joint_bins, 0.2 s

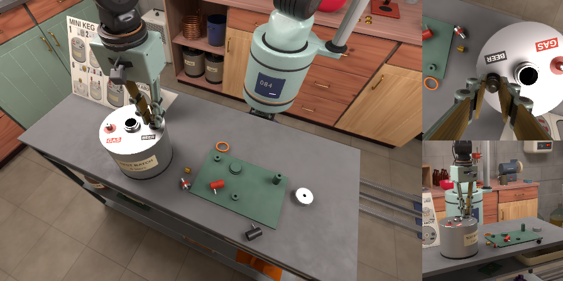R joints 23 30 113 0 36 149, 657 -263 208, 0 0 -100, 14 -99 0, 24. Torso joints 153. Camera 960 50 671, -53 -22 -82, -40 92 1

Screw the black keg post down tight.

129 128 128 130 128 182 50 128
